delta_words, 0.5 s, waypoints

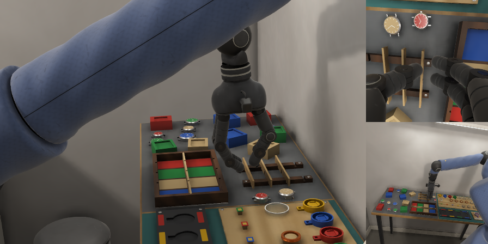R 109 486 1198, 9 100 1, -99 9 -7, 12, tips 0 -19 176, 15 16 178, -15 17 178. Base. Camera 550, -1 32 95, 100 5 0

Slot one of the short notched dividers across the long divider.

R right 11 down 9 away 4 tipright 2t500500500i500500500m500499500 B500500500
